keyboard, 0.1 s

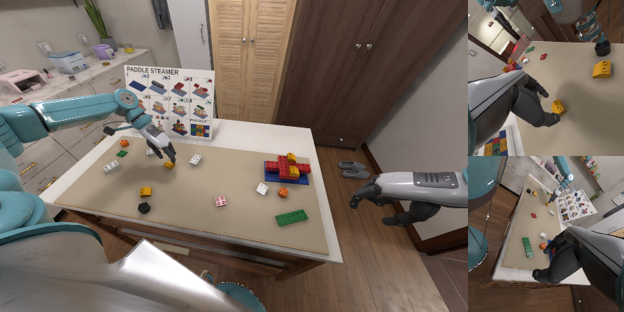R 284 314 136, 0 100 0, -80 0 59, 27, tips 15 18 124, 15 76 126, 6 44 74. L -256 439 400, 0 100 1, -91 0 41, 27, tips 15 -18 125, 16 -76 126, 6 -43 74. Base. Head 27 47. Camera 496, 0 73 68, 100 0 0

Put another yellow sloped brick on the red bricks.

R> x1 L> f8 x2 thumb 0 -2 0 index 0 2 0
